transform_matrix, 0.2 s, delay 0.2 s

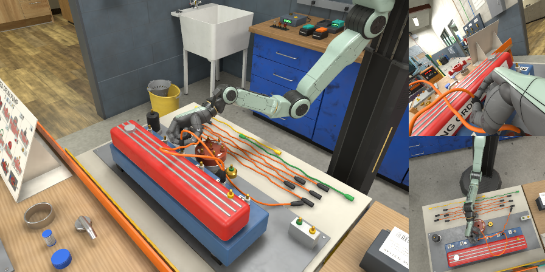R 857 192 978, 38 79 -48, 88 -47 -7, 3, tips 21 40 130, 25 69 132, 8 54 75, -14 52 67. Base. Camera 982 1008 1618, -20 -78 -59, -97 25 -1
matrix: 0.280 0.882 0.379 0.857 0.399 -0.466 0.790 0.192 0.873 -0.070 -0.482 0.978; gripper: 0.003; thumb: 0.021 0.040 0.130; index: 0.025 0.069 0.132; middle: 0.008 0.054 0.075; ring: -0.014 0.052 0.067
base: 0.000 0.000 0.000

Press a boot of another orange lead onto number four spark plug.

matrix: 0.281 0.883 0.376 0.859 0.397 -0.464 0.792 0.191 0.873 -0.073 -0.481 0.968; gripper: 0.000; thumb: 0.027 0.074 0.107; index: 0.032 0.038 0.107; ring: -0.014 0.051 0.067
